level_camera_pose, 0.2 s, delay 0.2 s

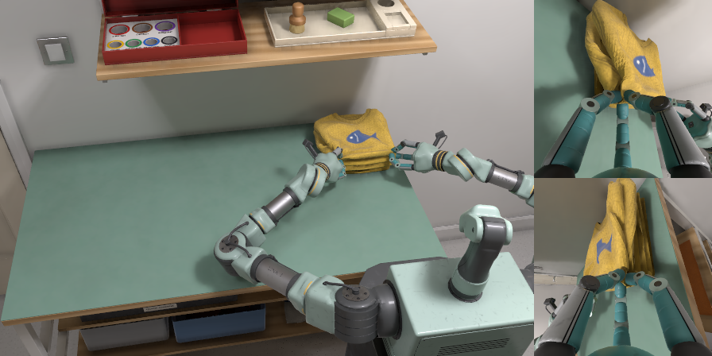R 410 1133 1266, -64 40 65, 22 91 -35, 4, tips 0 -5 147, 2 10 145, -14 4 144. L 228 1133 1235, 44 40 80, 31 -91 28, 2, tips 0 9 147, 6 -5 148, -8 -6 142. Base. Camera 1993, 1 70 71, 100 -1 0
R602783567436540565522591465004t500500500i500500500m500500500 L557783559544540580531409528002t500500500i500500500m500500500 B500500500

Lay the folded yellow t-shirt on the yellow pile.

R602783567436541565522591464007t500487499i513499500m497506501 L557784559544541580532410529007t500510499i508497497m492496503
